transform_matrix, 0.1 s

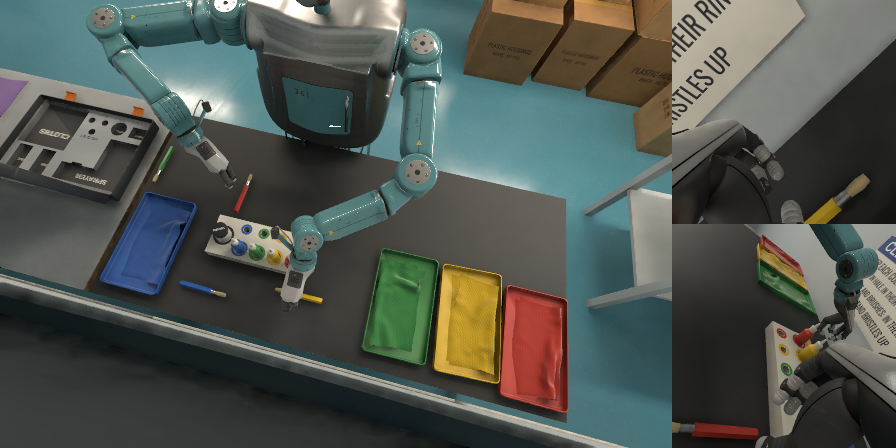R 386 -210 132, 0 1 -100, 53 85 1, 34, tips 15 22 124, 21 71 126, 4 72 126. L 646 72 64, 0 0 -100, -100 0 0, 14, tips 17 -26 106, 17 -68 107, 6 -43 75. Base. Camera 803 213 1003, -38 -8 -92, -25 97 2
right matrix: -0.848 0.530 0.003 0.386 0.530 0.848 0.005 -0.210 0.000 0.006 -1.000 0.132; gripper: 0.034; thumb: 0.015 0.022 0.124; index: 0.021 0.071 0.126; middle: 0.004 0.072 0.126
left matrix: -0.001 -1.000 -0.005 0.646 -1.000 0.001 -0.003 0.072 0.003 0.005 -1.000 0.064; gripper: 0.014; thumb: 0.017 -0.026 0.106; index: 0.017 -0.068 0.107; middle: 0.006 -0.043 0.075
base: 0.000 0.000 0.000

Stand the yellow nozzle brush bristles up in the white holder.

right gripper: 0.035; thumb: 0.015 0.023 0.125
left matrix: -0.001 -1.000 -0.004 0.644 -1.000 0.001 -0.003 0.070 0.003 0.004 -1.000 0.060; index: 0.017 -0.068 0.108; middle: 0.006 -0.044 0.075
